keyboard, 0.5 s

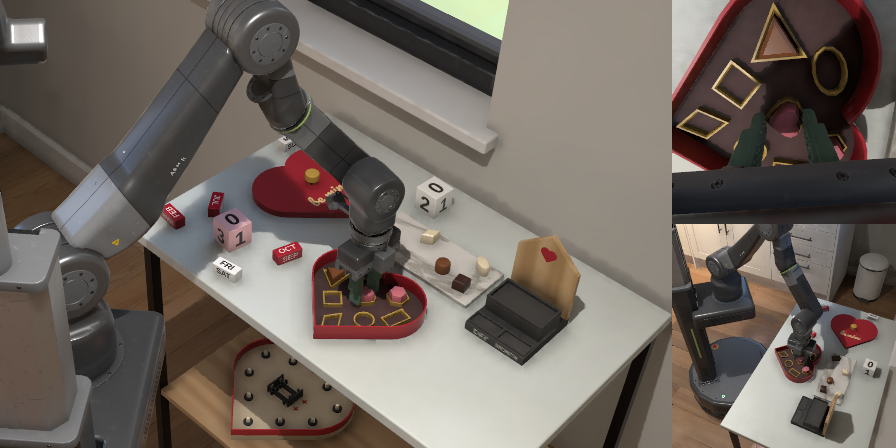R 124 1333 1369, 0 100 0, 68 0 74, 34. Base. Camera 1360, 4 65 76, 100 -6 0

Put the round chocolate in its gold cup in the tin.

> d11 r44 w5 e1
